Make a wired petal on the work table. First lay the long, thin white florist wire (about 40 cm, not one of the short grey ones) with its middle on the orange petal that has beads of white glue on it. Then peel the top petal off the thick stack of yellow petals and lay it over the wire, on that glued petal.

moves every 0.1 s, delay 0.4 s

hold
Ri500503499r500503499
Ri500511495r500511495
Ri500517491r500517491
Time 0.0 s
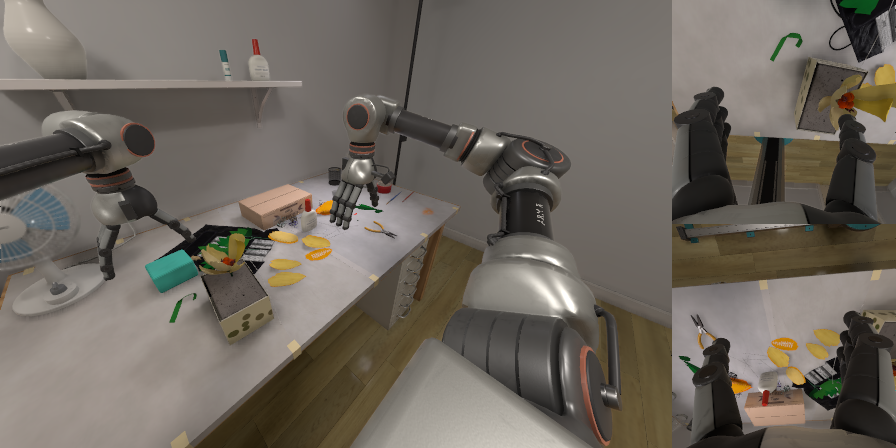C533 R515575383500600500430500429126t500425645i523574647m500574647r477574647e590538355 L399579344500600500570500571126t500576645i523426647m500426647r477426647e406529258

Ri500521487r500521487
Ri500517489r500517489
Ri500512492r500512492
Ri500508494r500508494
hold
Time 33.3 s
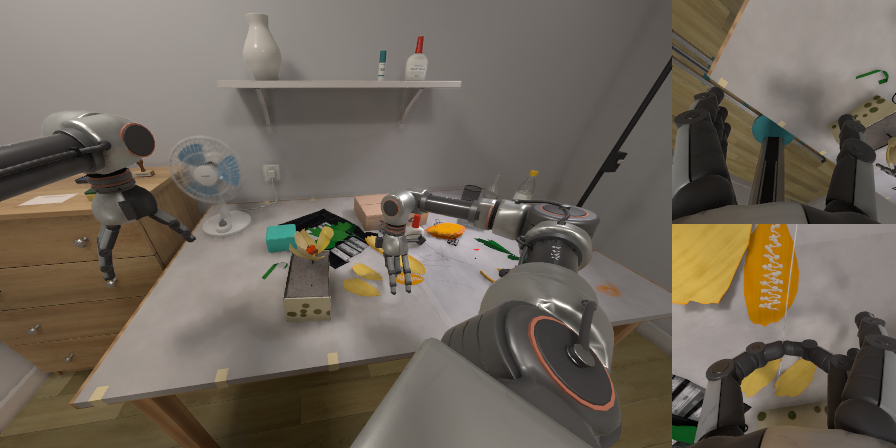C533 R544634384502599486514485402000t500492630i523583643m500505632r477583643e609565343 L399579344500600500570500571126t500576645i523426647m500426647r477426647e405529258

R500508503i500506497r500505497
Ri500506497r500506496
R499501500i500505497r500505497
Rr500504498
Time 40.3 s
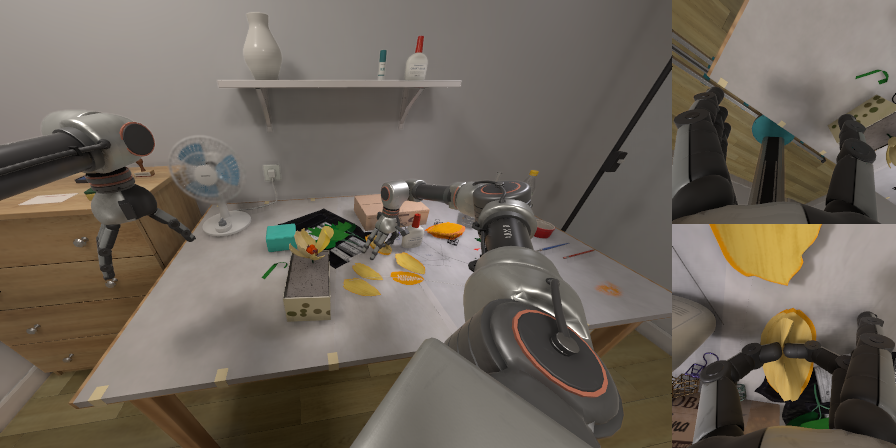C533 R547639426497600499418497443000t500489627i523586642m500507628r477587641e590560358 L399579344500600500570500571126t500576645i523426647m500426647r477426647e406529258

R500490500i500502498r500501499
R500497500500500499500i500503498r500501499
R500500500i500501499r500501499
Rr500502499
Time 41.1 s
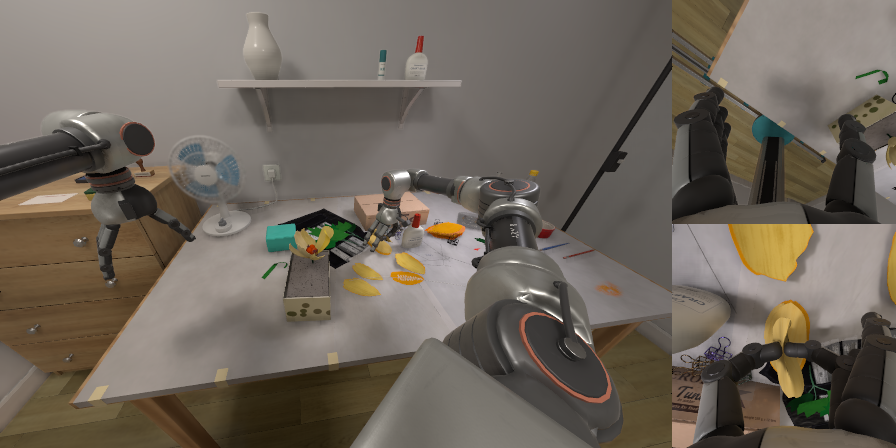C533 R547630426498600499418498443000t500489628i523587640m500507629r477587640e591558357 L399579344500600500570500571126t500576645i523426647m500426647r477426647e406529258

R506487485499489501500
R508485480499486501500
R510487476498484501500t500503499i500499501m500497499
R511490473498483501500i500497501m500496499r500498501
R512494472498483501500t500504498i500496502m500496498r500495503
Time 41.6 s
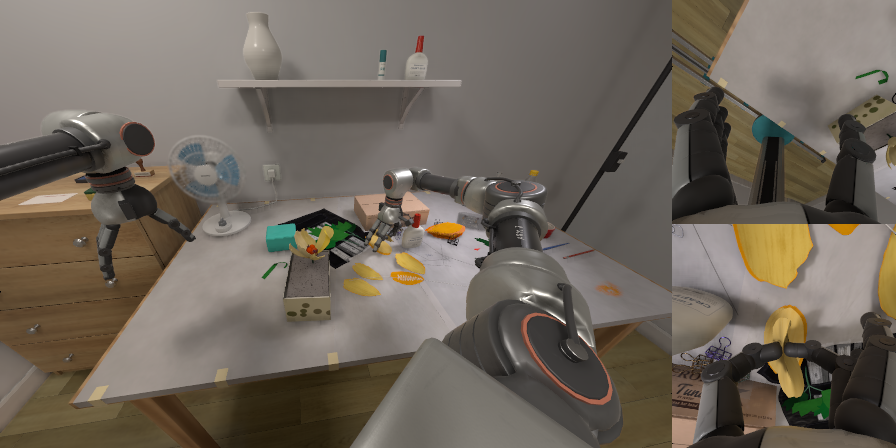C533 R548627424498600498422497438000t500489628i523588640m500507629r477588640e593558356 L400579344500600500570500571126t500576645i523426647m500426647r477426647e406529258

R513498470498484500500i500496502m500494498r500494503
R512501470498484501500t500505497i500494503m500494497r500494503
R512503469498483501500i500494503m500493497r500495503
R513504469497483501500r500496502e518515478
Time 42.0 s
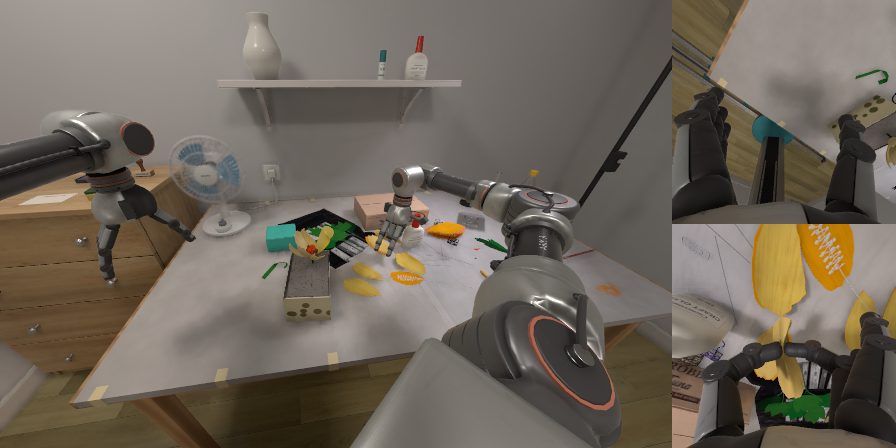C533 R553622413497600496439495421000t500490629i523586641m500507629r477587640e603561349 L399579344500600500570500571126t500576645i523426647m500426647r477426647e406529258

R513505469497483501500i500497502
R511507472498484501500r500498501
R510510476498486500500i500498501m500494497
R507515484498490500500t500503499i500499500m500497499
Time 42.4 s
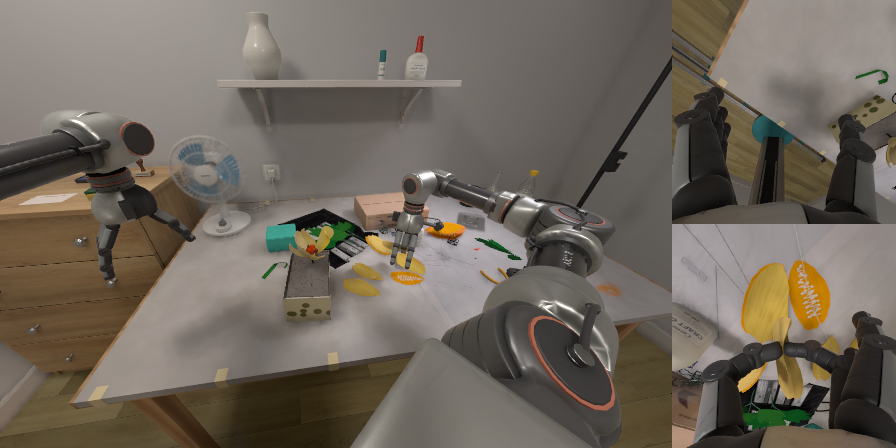C533 R559623399498600493462493408000t500490629i523580644m500507629r477581644e612566340 L399579344500600500570500571126t500576645i523426647m500426647r477426647e406529258

R504520491i500504498m500498499r500504498
R501522496500499500500i500507496r500506497e502505496
R500521499i500508496m500497499r500507496
R500516500i500506497r500506497
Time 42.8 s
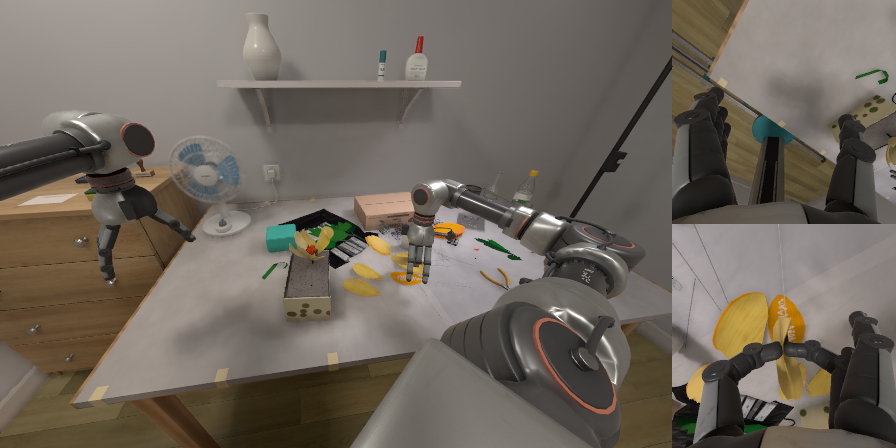C533 R564627388498600490484490402000t500490629i523578645m500507629r477579645e619571331 L399579344500600500570500571126t500576645i523426647m500426647r477426647e405529259

R500512500i500504498
R500509500r500503498
R500508500i500501499
R500505500i500501499
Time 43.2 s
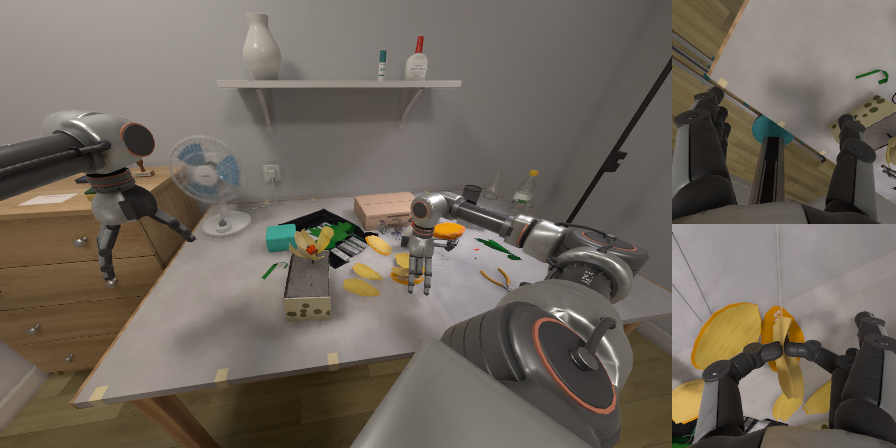C533 R564636386499599490486490402000t500490629i523584642m500508630r477584642e620573330 L399579344500600500570500571126t500576645i523426647m500426647r477426647e405529258

hold
hold
hold
Rt500500498i500504498m500500499r500504498
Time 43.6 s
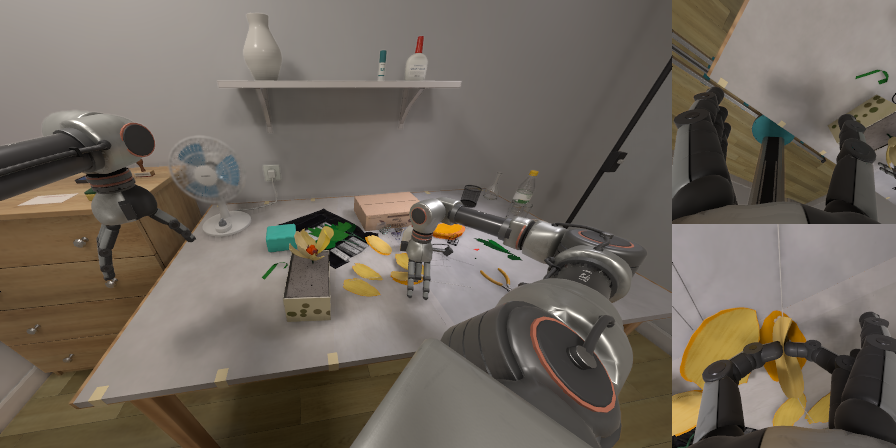C533 R564640386499599490486490402000t500490629i523587640m500508630r477587640e620572330 L399579344500600500570500571126t500576645i523426647m500426647r477426647e405529258

Rt500494499i500509494m500506500r500509494
Rt500490500i500513490m500511501r500513490
Ri500511491r500511491
hold
Rm500503500
Rt500498500
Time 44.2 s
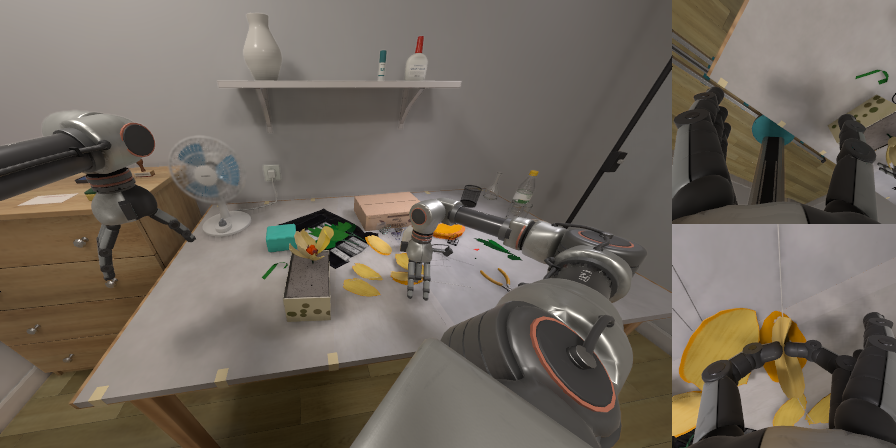C533 R564640386499599490486490402002t500489629i523591638m500508630r477592638e620572330 L399579344500600500570500571126t500576645i523426647m500426647r477426647e405529258

hold
hold
R500499500
R500494500
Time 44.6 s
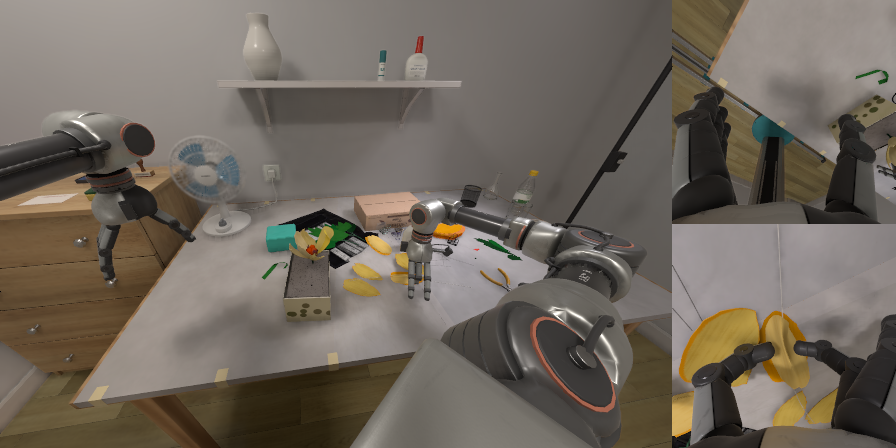C533 R564640386499599490486490402020t500481629i523602629m500518631r477602629e620572330 L399579344500600500570500571126t500576645i523426647m500426647r477426647e405529258

R500488499
R500488493
R500493488
R500500489
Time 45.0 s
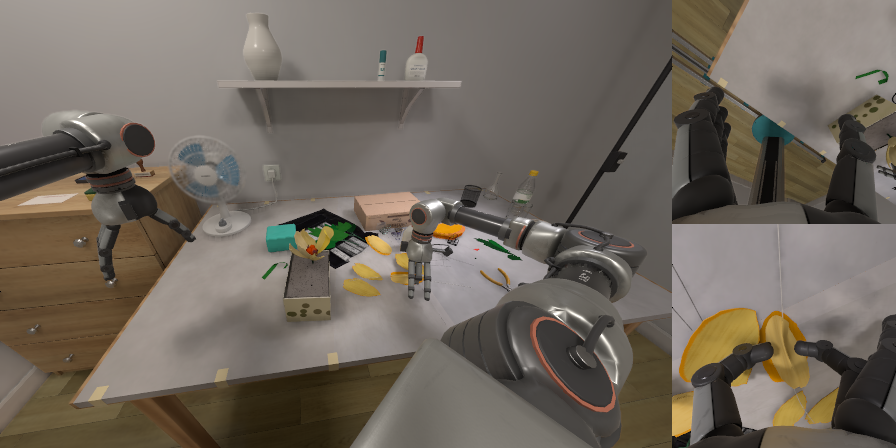C533 R564640386499599490486490402022t500480629i523602629m500519631r477602629e620572330 L399579344500600500570500571126t500576645i523426647m500426647r477426647e405529258

R500506494e502504496
R500509498e500504499
R500509500e500504499
R500509500e500500500
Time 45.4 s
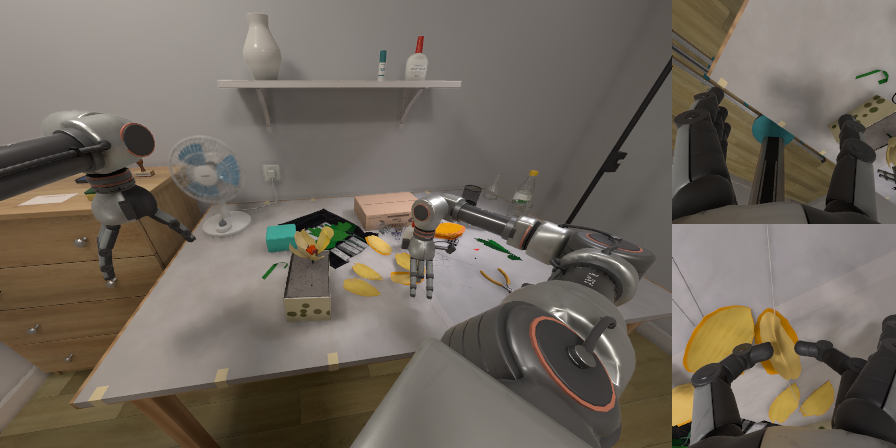C533 R564636383499599490486490402022t500479629i523602629m500519631r477602629e621573328 L399579344500600500570500571126t500576645i523426647m500426647r477426647e405529258

R500509499e500500500
R500506500
hold
hold
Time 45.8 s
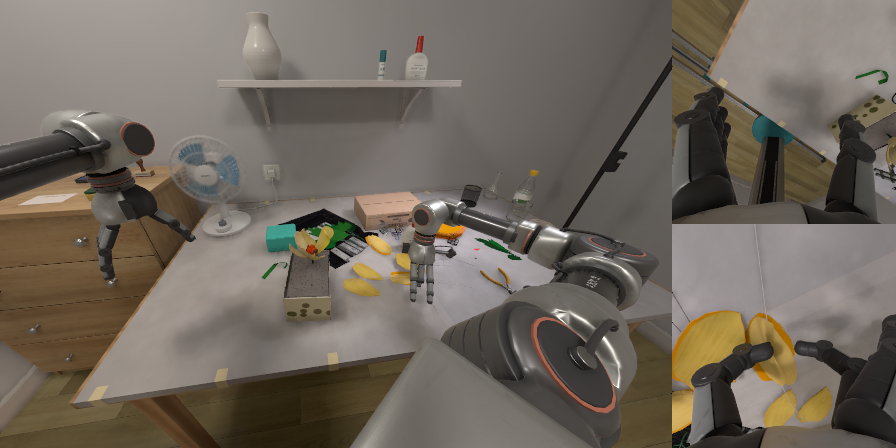C533 R564639381499599490486490402022t500479629i523602629m500519631r477602629e622574327 L400579344500600500570500571126t500576645i523426647m500426647r477426647e406529258

hold
R500493498t500496500m500504500
R500484497t500489500m500510500
R501475496t500485502m500515503
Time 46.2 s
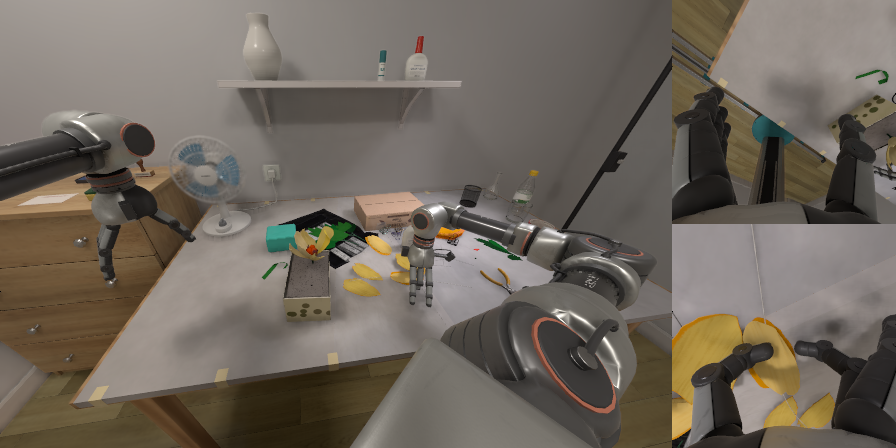C533 R564641381499599490486490402022t500480629i523602629m500519631r477602629e621574327 L399579344500600500570500571126t500576645i523426647m500426647r477426647e405529258

R501468495t500484508m500518510
R501460493t500483514m500516514e502502496
R502453491e503497496
R502452490t500493508e504486497
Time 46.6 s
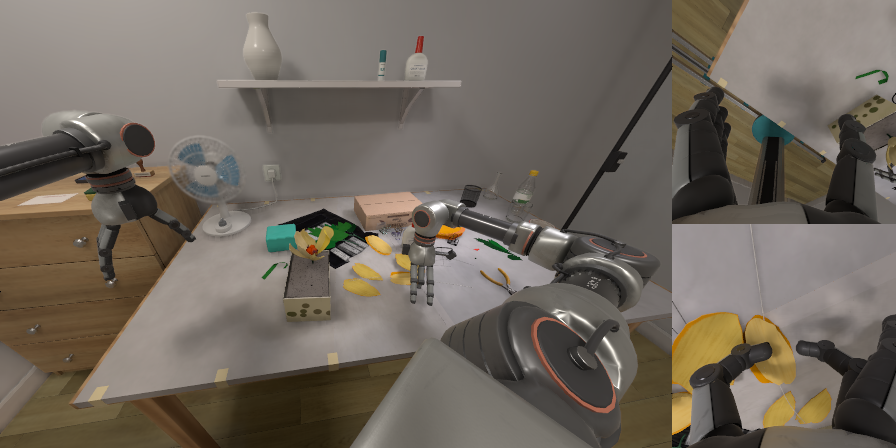C533 R564638381499599490486490402028t500477629i523602629m500522631r477602629e622574326 L399579344500600500570500571126t500576645i523426647m500426647r477426647e405529258

R501457489499500500500e504480498
R501468492e503480499
R500479495e501485501
R500490498
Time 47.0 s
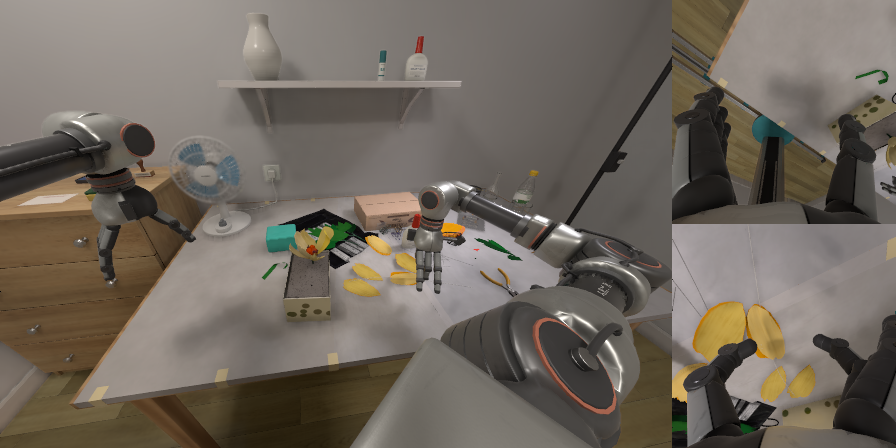C533 R565621378498600490486490402067t500458640i523602629m500542644r477602629e623574324 L399579344500600500570500571126t500576645i523426647m500426647r477426647e405530258

R500497499
hold
hold
hold
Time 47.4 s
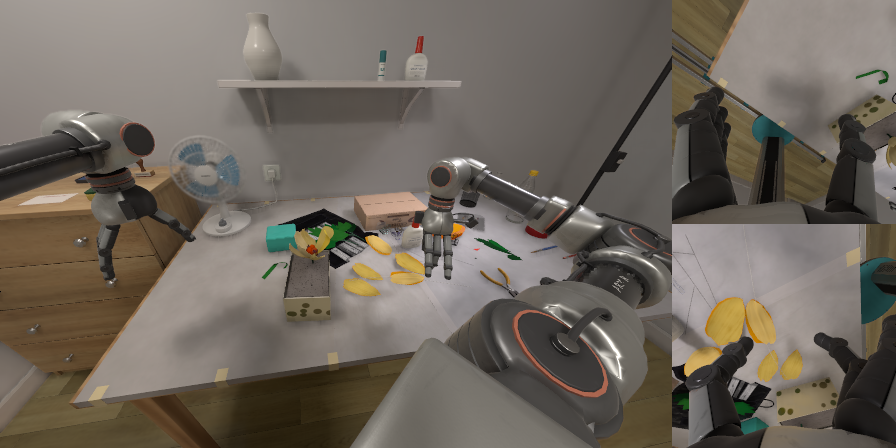C533 R566605374498599490486490402071t500455644i523602629m500543645r477602629e625565323 L399578344500600500570500571126t500576645i523426647m500426647r477426647e406529259

hold
hold
hold
hold
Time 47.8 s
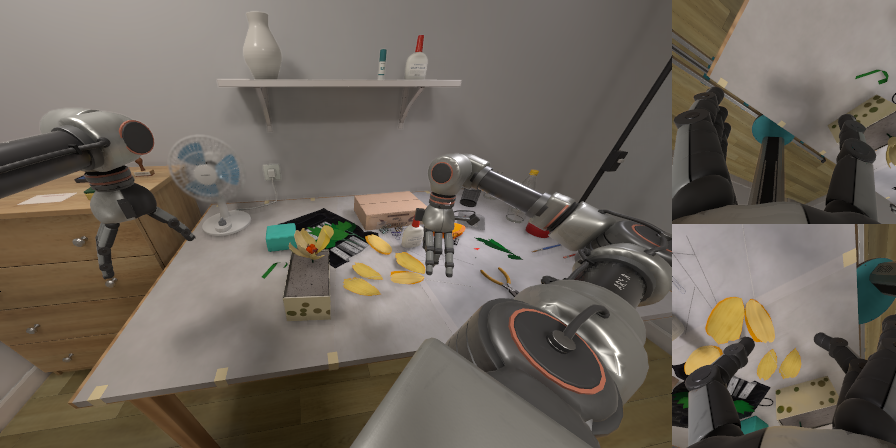C533 R566604374498599490486489402070t500456644i523602629m500543645r477602629e625565323 L399578344500600500570500571126t500576645i523426647m500426647r477426647e406529259

hold
hold
hold
hold
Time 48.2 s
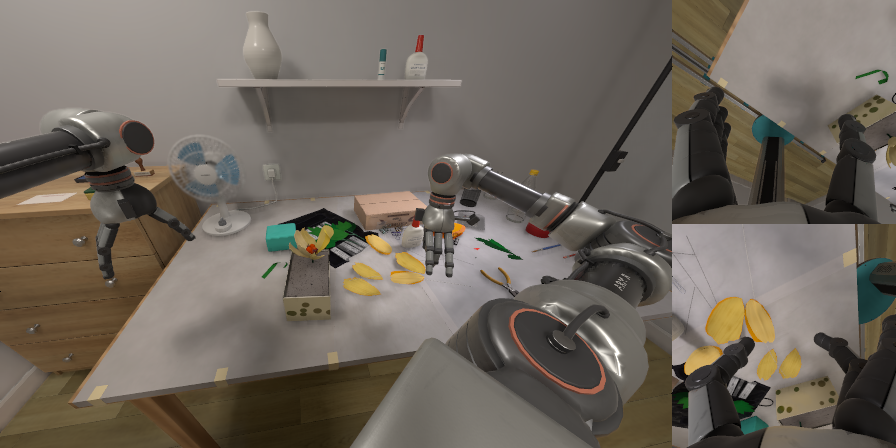C533 R566604374498599490486489402070t500456644i523602629m500543645r477602629e625565323 L399578344500600500570500571126t500576645i523426647m500426647r477426647e406529259

hold
hold
hold
hold
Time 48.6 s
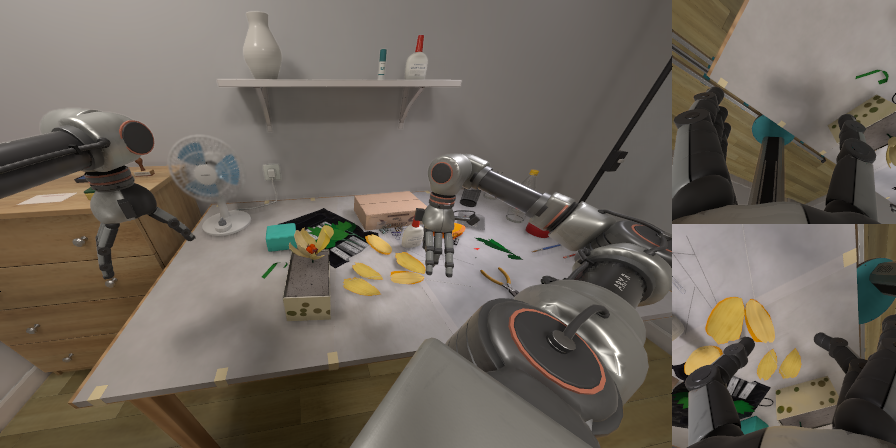C533 R566604374498599490486489402070t500456644i523602629m500543645r477602629e625565323 L399578344500600500570500571126t500576645i523426647m500426647r477426647e406529258

hold
hold
hold
hold
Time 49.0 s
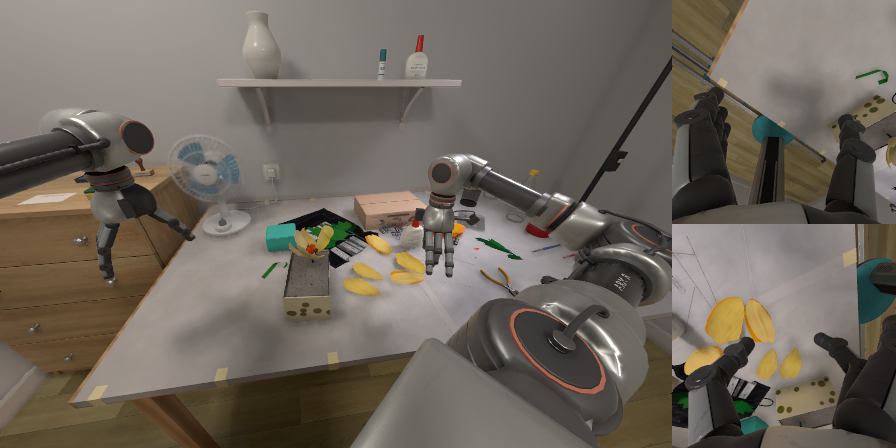C533 R566604374498599490486489402070t500456644i523602629m500543645r477602629e625565323 L399578344500600500570500571126t500576645i523426647m500426647r477426647e406529258

hold
hold
hold
hold
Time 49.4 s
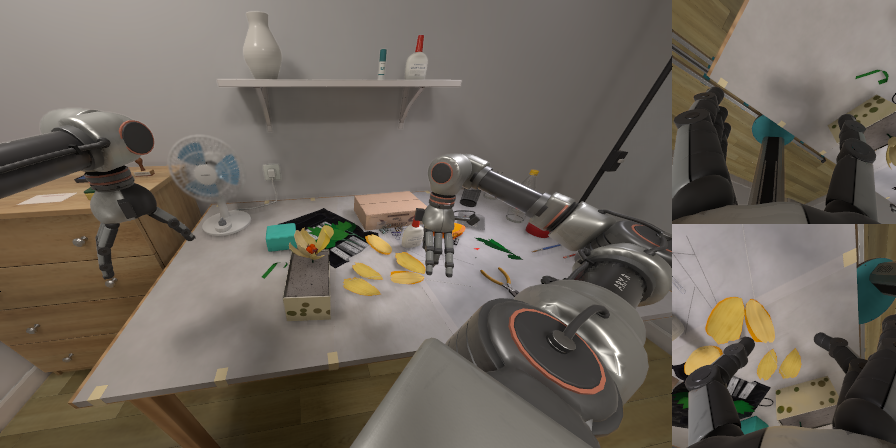C533 R566604374498599490486489402070t500456644i523602629m500543645r477602629e625565323 L399578344500600500570500571126t500576645i523426647m500426647r477426647e406529258

hold
hold
hold
hold
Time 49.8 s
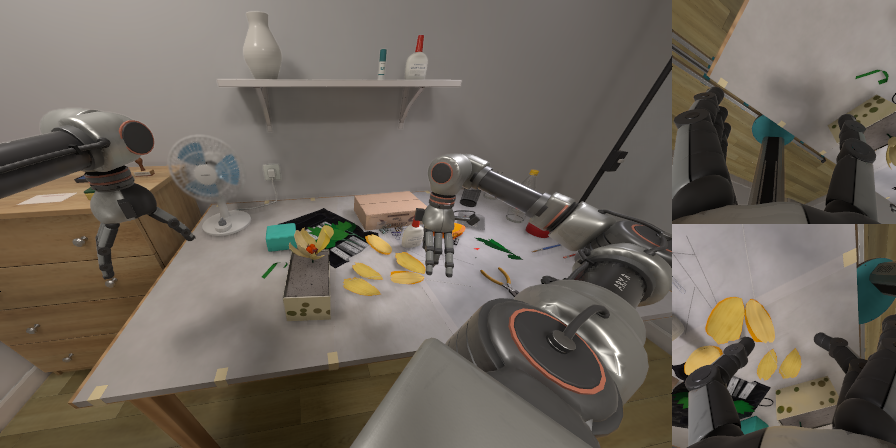C533 R566604374498599490486489402070t500456644i523602629m500543645r477602629e625565323 L399578344500600500570500571126t500576645i523426647m500426647r477426647e406529259

done
